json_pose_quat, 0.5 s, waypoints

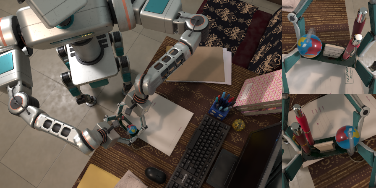R 674 125 74, -28 50 -82, 87 49 0, 132. L 659 152 75, 25 -43 -87, -87 -49 0, 132. Camera 990 211 1169, -39 3 -92, 26 96 -8
{"right": {"position": [0.674, 0.125, 0.074], "rotation": [0.260, -0.481, -0.824, -0.150], "gripper": 0.132}, "left": {"position": [0.659, 0.152, 0.075], "rotation": [0.129, 0.835, -0.486, 0.225], "gripper": 0.132}}

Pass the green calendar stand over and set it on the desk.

{"right": {"position": [0.674, 0.125, 0.075], "rotation": [0.260, -0.481, -0.824, -0.151], "gripper": 0.119}, "left": {"gripper": 0.144}}
